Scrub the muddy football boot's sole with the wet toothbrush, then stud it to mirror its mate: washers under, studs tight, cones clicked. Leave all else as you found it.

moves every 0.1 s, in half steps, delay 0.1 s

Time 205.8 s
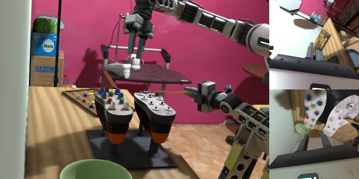C517 R506559536493588454565539565040e556520616 L561593568440507580517598504008e645602475

L490504498
L537502510
L514502504
L465502489
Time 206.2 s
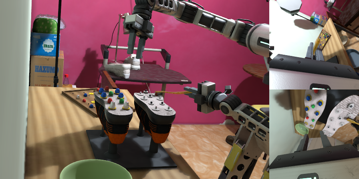C517 R506559536493588454565539565040e556521616 L561593568440506580516599504008e645602475

L489502495
L537502510
L514502504
L465502491
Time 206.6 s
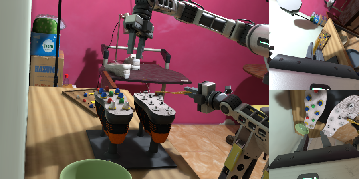C517 R506559536493588454565539565040e556521616 L561593568440507580516599504008e645602475

L488502497
L537502510
L514502504
L465502489
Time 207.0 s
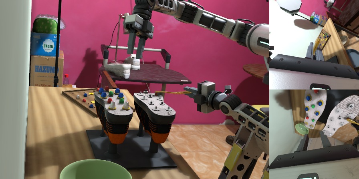C517 R506559536493588454565539565040e555521616 L561593568440507580516599504008e645602474

L490502498
L539502510
L515502505
L465502491
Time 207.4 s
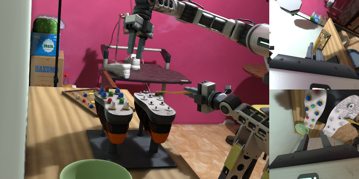C517 R506559536493588454565539565040e556521616 L561593568440506580516599504008e645602474

L488502497
L537502510
L515502505
L466502492
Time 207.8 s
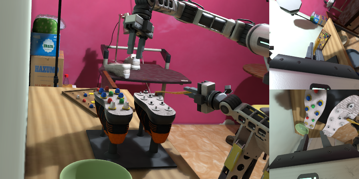C517 R506559536493588454565539565040e556521616 L561593568440507580517598504008e645602474

L490502498
L537502510
L514502504
L467502490
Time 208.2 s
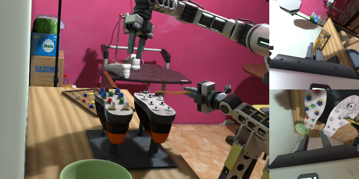C517 R506559536493588454565539565040e556521616 L561593568440507580517598504008e645602474

L491502496
L537502510
L513502506
L466502492
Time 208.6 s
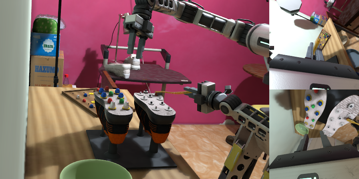C517 R506559536493588454565539565040e556521616 L561593568440506580516599504008e645602474

L486502496
L537502510
L545502513
hold
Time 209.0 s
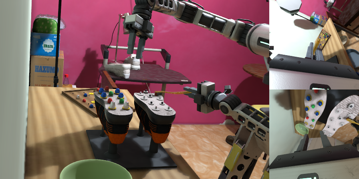C517 R505559536493588454565539565040e556521616 L560593567440507580517599504008e644602474

hold
hold
L471502492
L449502487
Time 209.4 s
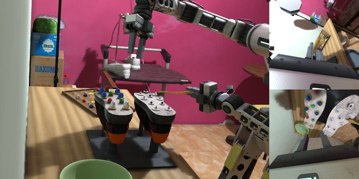C517 R506559536493588454565539565040e556520616 L562593568440507580517599504008e647602475

L490502498
L546498514
L549478513
L512456503
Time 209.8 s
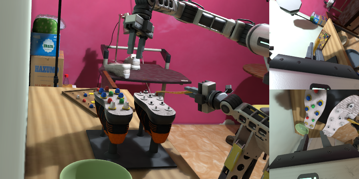C517 R505559536493588454565539565040e556520616 L561593568440507580517598504008e645602475

L456460492502500496500
L421480486502500496500
L441508490
L480530496
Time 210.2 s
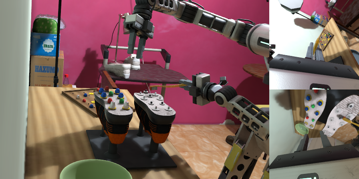C517 R505559536493588454565539565040e556520616 L552586566440508580520598505007e639602476

L500532500
L500524500
L488514497
L481506494499500497500
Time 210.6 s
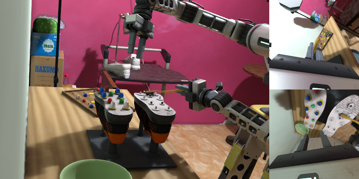C517 R506559536493588454565539565040e556520616 L551592566440507580519598505007e637600474

L504502502
L527502507
L507502503
L478502495
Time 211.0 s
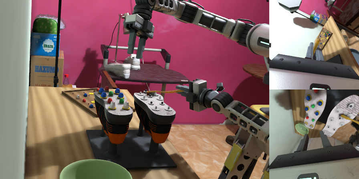C517 R506559536493588454565539565040e556520616 L553592566440508580519598505007e638600475

L494502499
L522502505
L508502501
L479500493
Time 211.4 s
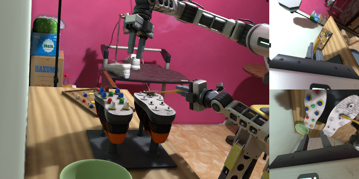C517 R506559536493588454565539565040e556520616 L553593567440508580519598505007e638600475

L493502497
L521502507
L507502503
L478500495
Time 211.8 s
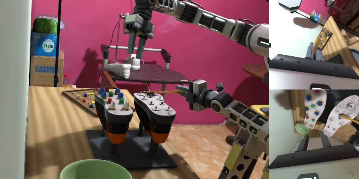C517 R505559536493588454565539565040e556520616 L552593566440508580519598504007e638600474

L493502497
L522502505501500498500
L510502502
L478500495
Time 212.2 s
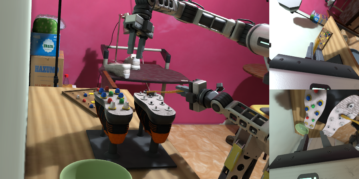C517 R506559536493588454565539565040e556520616 L553593566440508580519598505007e637600474

L492502499
L522502505
L508502501
L478500495
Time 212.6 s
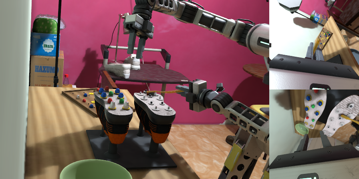C517 R506559536493588454565539565040e556520616 L553593566440508580519598505007e637600474

L494502499
L524502506
L508500501
L478500495
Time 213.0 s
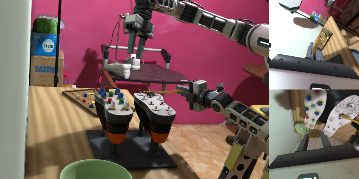C517 R506559536493588454565539565040e556520616 L553593566440508580519598505007e638600474

L492502499
L522502505
L508502501
L478502495
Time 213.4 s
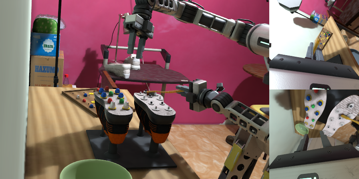C517 R506559536493588454565539565040e556520616 L553593566440508580519598505007e637600474

L492502499
L522502505
L508500501
L478500495
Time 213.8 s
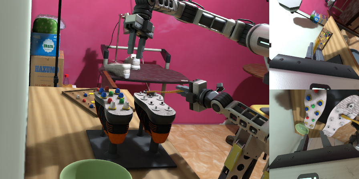C517 R506559536493588454565539565040e556520616 L553593566440508580519598505007e637600474

L488502497
L518502503
L524502506
hold
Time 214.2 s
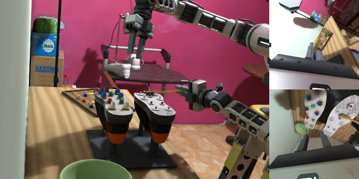C517 R505559536493588454565539565040e556520616 L553593566440508580519598505007e637600474

hold
L500502500
L498502499
L482502497
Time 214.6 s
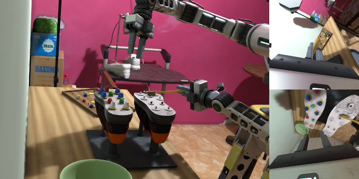C517 R506559536493588454565539565040e556520616 L553592567440508580519598505007e638600474

L473502493
L496502498
L524502506
L507502503
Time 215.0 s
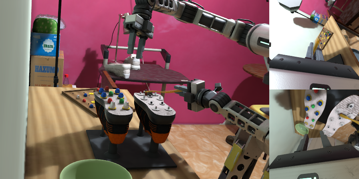C517 R505559536493588454565539565040e556520616 L551593566440508580519598505007e636599473

L478500495
L493502497
L522502505
L508502501
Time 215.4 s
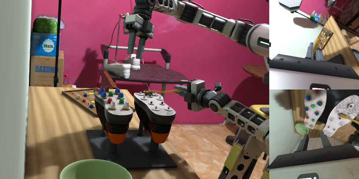C517 R505559536493588454565539565040e556520616 L550593566440508580519598505007e636599473

L478500495e471482485
L492502499e487490490
L522502505e520508504
L508502501e506504502
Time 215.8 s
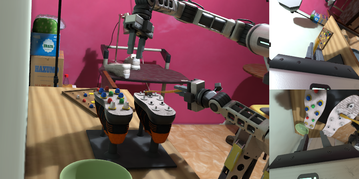C517 R505559536493588454565539565040e556520616 L551593566440508580519598505007e635598472

L478500495e477488492
L493502497e494496498
L522502505e523512508
L506502501e507506505
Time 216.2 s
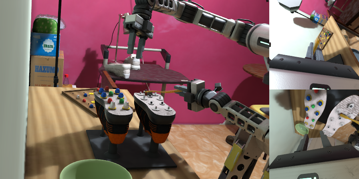C517 R505559536493588454565539565040e556520616 L551593566440508580519598505007e634598472

L478500495e479488493
L492502499e494496498
L522502505e523512508
L508500501e507506503
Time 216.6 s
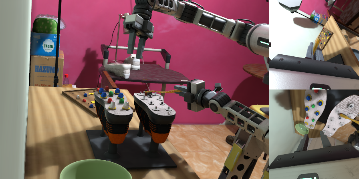C517 R505559536493588454565539565040e556520616 L551593566440508580519598505007e634598472

L478500495e477488492
L488502497e491494496
L518502503e520512509
L524502506e524514510
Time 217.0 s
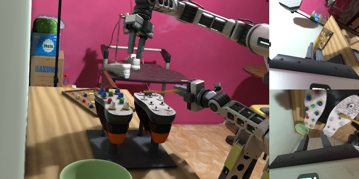C517 R505559536493588454565539565040e556520616 L551593566440508580519598505007e634597472

Le511506505
L502502501
hold
hold
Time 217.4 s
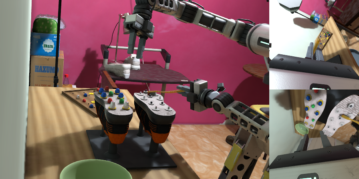C517 R505559536493588454565539565040e556520616 L553593566440508580519598505007e637599473

L502476501
L496450494502500496500
L474436460508488492500
L453436423512476488500
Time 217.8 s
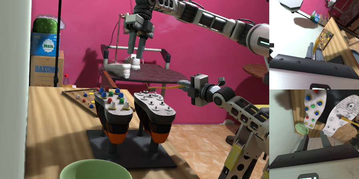C517 R505559536493588454565539565040e556520616 L552586565440508579522597506007e637600474

L443438406515472485500
L440440402517472486500
L440440402517472486500
L441444400519470486500
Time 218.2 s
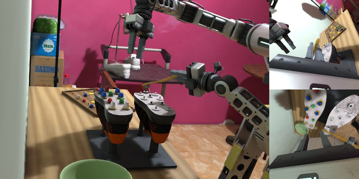C517 R505559536493588454565539565040e556520616 L540572544426508566530593523007e637600474

L440452398518470488500
L439464395520470489500
L436478392522470490500
L436492392521472492500
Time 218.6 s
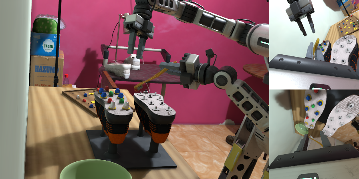C517 R505559536493588454565539565040e556520616 L526563521413506549531585543007e632598474

L437508390521472492500
L438522391521470492500
L441536396522470494500
L442548398521472496500
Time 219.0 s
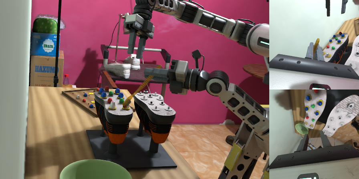C517 R505559536493588454565539565040e556520616 L513565497405506531525574563007e629597474

L445558400523472497500
L446562403523472497500
L447566405522472499500
L450570409523470501500
